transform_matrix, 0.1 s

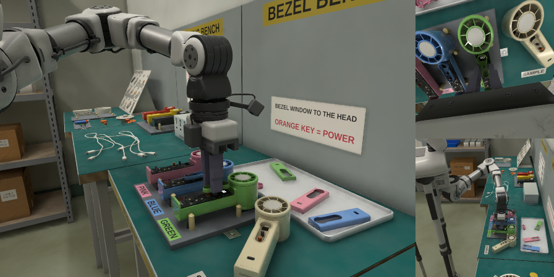R 534 -198 78, 0 0 -100, -35 -94 0, 19. Base. Camera 182 -522 290, 70 66 -26, 68 -73 -4
matrix: 0.935 -0.353 0.002 0.534 -0.353 -0.935 -0.005 -0.198 0.004 0.003 -1.000 0.078; gripper: 0.019
base: 0.000 0.000 0.000

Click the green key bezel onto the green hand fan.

matrix: 0.935 -0.353 0.002 0.533 -0.353 -0.935 -0.005 -0.198 0.004 0.004 -1.000 0.078; gripper: 0.009
